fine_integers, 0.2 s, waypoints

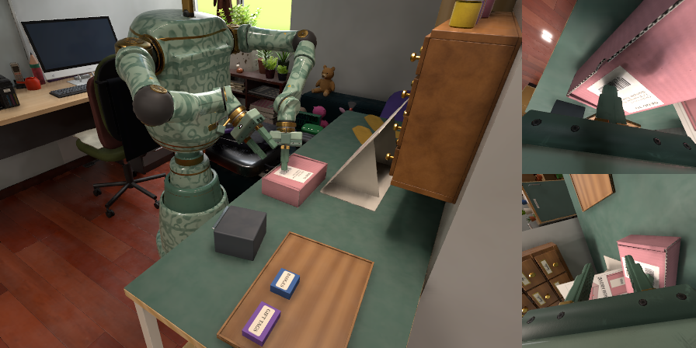R 475 -128 181, 79 0 -61, -61 1 -79, 50. L 487 -31 78, 23 -41 -88, 87 49 1, 0. Base. Camera 926 -889 629, -45 73 -52, 84 54 2
47527,-12808,18117,-16670,16873,-8174,5016,48728,-3054,7807,13678,23266,-3335,0,0,0,0

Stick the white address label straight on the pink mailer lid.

47569,-12804,18094,-16680,16878,-8170,5016,48649,-3023,7304,13714,23342,-3344,0,1,-1,-1
